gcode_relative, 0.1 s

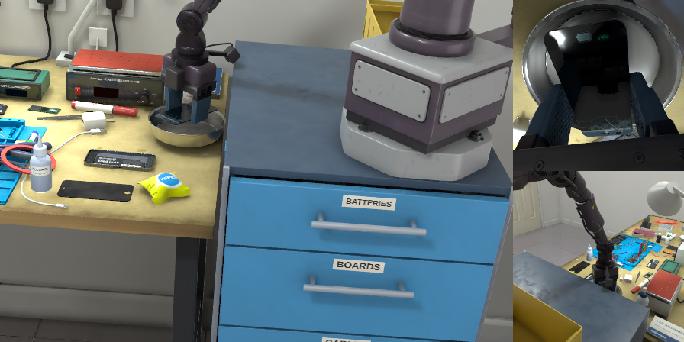R 454 87 62, 5 -3 -100, -99 -10 -5, 57. Camera -682 1095 711, 61 -65 -45, -70 -71 8

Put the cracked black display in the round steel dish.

G91 G1 X0.3 Y-0.1 Z-6.3 A0.0 B0.0 C0.0 S55.8
